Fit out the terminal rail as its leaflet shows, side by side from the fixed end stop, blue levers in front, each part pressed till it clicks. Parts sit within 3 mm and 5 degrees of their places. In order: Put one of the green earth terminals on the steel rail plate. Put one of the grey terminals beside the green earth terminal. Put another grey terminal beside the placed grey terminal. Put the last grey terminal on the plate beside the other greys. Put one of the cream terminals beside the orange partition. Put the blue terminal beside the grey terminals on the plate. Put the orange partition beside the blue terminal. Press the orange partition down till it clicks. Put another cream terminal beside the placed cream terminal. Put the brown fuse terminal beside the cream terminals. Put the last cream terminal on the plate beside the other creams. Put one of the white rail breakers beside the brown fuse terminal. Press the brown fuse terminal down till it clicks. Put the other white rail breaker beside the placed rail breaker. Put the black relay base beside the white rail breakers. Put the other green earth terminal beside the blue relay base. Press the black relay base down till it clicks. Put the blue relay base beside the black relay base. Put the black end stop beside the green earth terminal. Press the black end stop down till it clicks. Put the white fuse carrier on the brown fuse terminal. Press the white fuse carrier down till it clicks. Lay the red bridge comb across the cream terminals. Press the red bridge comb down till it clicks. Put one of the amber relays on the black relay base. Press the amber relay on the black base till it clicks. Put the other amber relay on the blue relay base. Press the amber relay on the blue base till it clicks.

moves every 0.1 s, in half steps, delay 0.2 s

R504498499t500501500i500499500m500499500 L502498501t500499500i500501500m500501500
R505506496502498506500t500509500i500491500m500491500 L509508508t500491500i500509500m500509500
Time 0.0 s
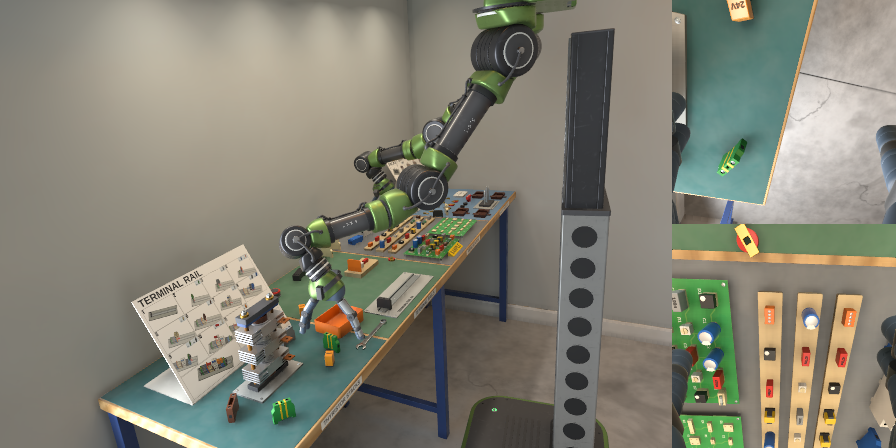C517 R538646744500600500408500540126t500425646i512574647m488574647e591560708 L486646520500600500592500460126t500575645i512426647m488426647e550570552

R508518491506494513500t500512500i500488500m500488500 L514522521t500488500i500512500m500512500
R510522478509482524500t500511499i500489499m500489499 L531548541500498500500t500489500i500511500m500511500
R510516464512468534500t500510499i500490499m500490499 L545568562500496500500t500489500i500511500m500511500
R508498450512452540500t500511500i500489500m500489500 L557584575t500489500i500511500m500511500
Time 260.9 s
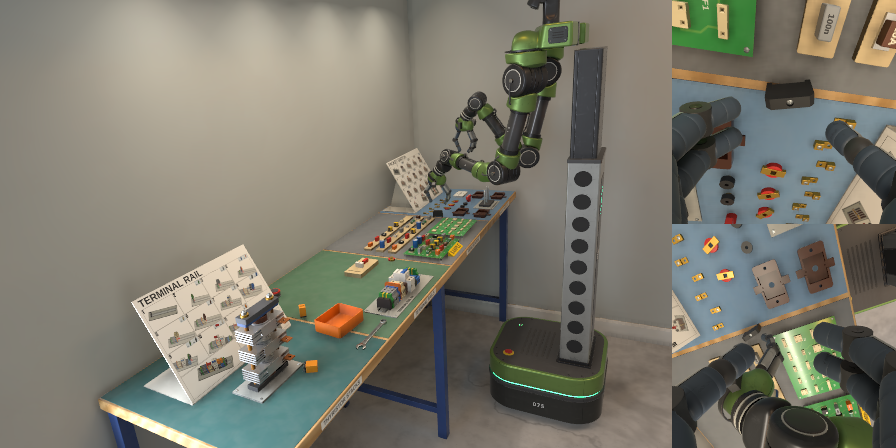C517 R646605850500600500570500429040t500471646i512528647m488528647e712616824 L610667844505599516411497545058t500538646i512462647m488463647e661613750

hold
hold
hold
L501520497
L500540496t500497500i500503500m500503500
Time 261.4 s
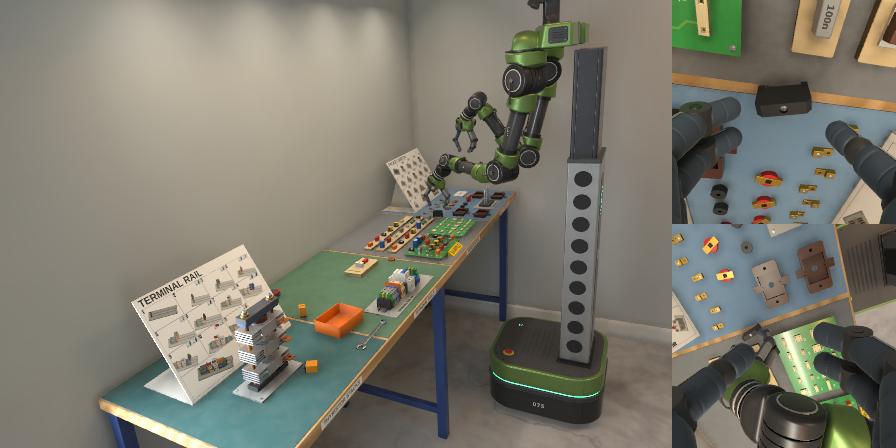C517 R646605850500600500570500429040t500471646i512528647m488528647e712616824 L610670845505599516411497545058t500538646i512462647m488463647e661613751

L500554496500502500500t500493499i500505499m500505499
L500550496t500497500i500503500m500503500
L501536497t500495500i500505500m500505500
L501520497t500496500i500505500m500505500
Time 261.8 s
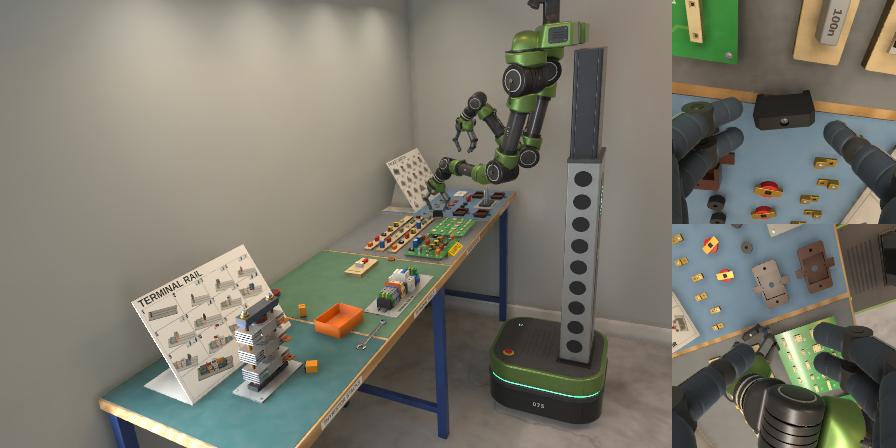C517 R646605850500600500570500429040t500471646i512528647m488528647e712616824 L610675845505599516411497545053t500535645i512465647m488465647e661613751

L500508500t500495500i500505500m500505500
Lt500499500i500501500m500501500
L498500501t500486496i500510498m500511498
L496498500t500474491i500519495m500521494
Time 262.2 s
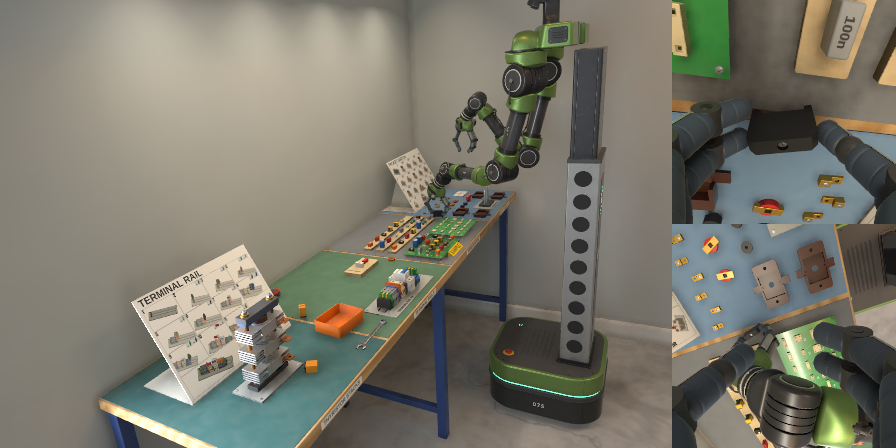C517 R646605850500600500570500429040t500471646i512528647m488528647e712616824 L610680845505598517411497546044t500531645i512470646m488469647e660613751

L497492499t500473489i500520494m500524493
L499484498t500478492i500512496
L502474499t500488497i500501500m500523495
L502468499t500495500i500493503m500520496
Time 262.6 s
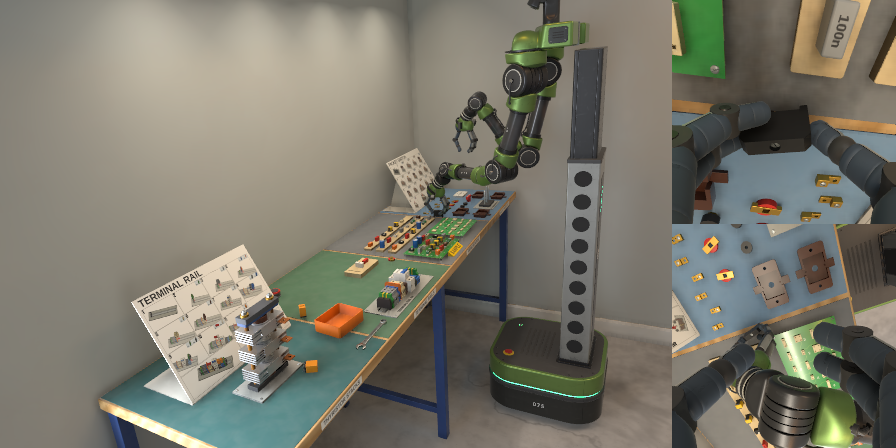C517 R646605850500600500570500429040t500471646i512528647m488528647e712616824 L609680845505599516411497546029t500522643i512488642m488465647e660612751

L502474499t500498501i500490504m500517497
Lt500498501i500491503m500514498
Lt500498500i500493502m500511498
Lt500498499i500494501m500509498
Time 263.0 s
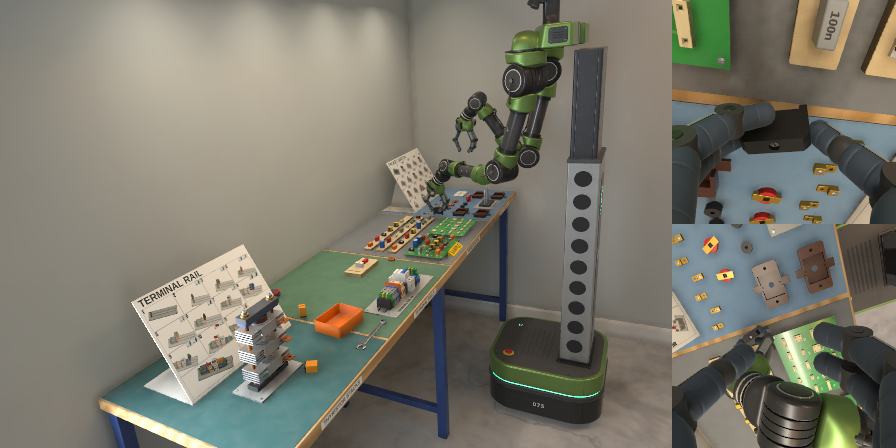C517 R646605850500600500570500429040t500471646i512528647m488528647e712616824 L609675845505599517411497546034t500526645i512482644m488467647e660613751

Lt500499500
Li500496501m500507499
L501486497t500496499i500499500m500509498
L501462497t500493498i500502499m500510498
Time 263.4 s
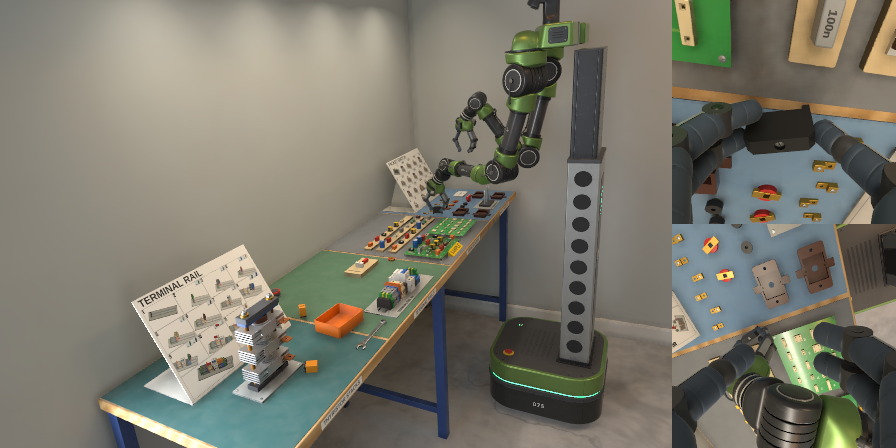C517 R646605850500600500570500429040t500471646i512528647m488528647e712616824 L609675845505599516411497546039t500529645i512476646m488468647e660613751

L504442479500496500500t500490497i500505499m500512498
L511430445500492500500t500489497i500505499m500513497
L511436404499484498500t500489497m500514497
L499448370498472496500t500490498
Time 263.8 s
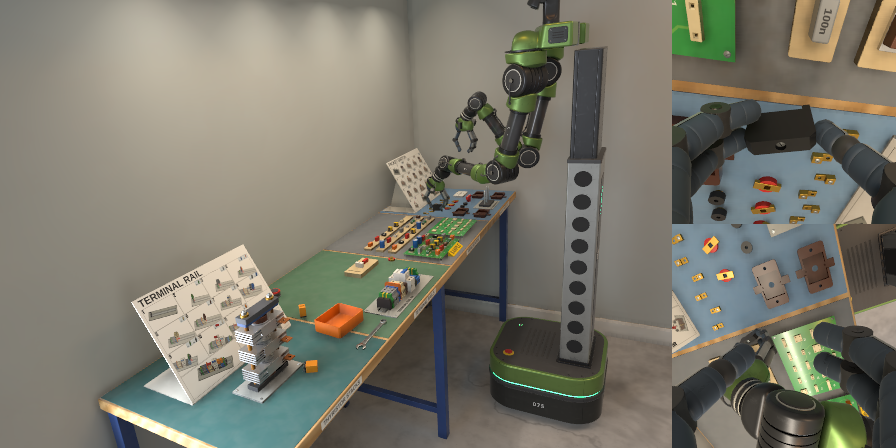C517 R646605850500600500570500429040t500471646i512528647m488528647e712616824 L609671845505598517411497545038t500528645i512477645m488469647e661613750

L481460354500460496500t500492498m500512497
L463468353499450494500i500499501m500512498
L454474357499444494500t500493499m500511498
L446478364498440494500t500494499i500498500
